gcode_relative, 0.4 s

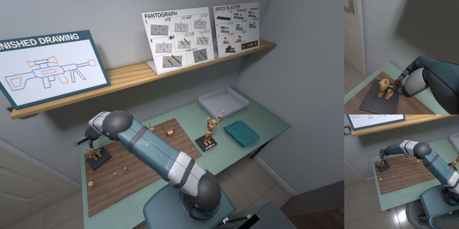R 644 410 191, -10 29 -95, 99 16 -6, 7, tips 15 31 124, 15 63 125, 7 44 67. Base. Head -28 47. Camera 11 136 947, 61 -32 -73, -46 -89 0

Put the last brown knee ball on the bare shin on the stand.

G91 G1 X-0.4 Y-0.4 Z-5.3 A0.0 B0.0 C0.0 S0.0
